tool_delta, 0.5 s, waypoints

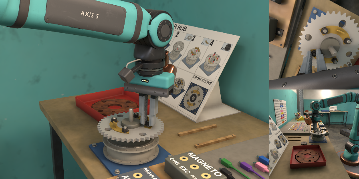R 35 333 755, -1 100 -1, -90 0 44, 12. Base. Camera 438, 0 32 95, 100 0 0

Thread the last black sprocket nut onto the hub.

R499500501499499639488 B500500500
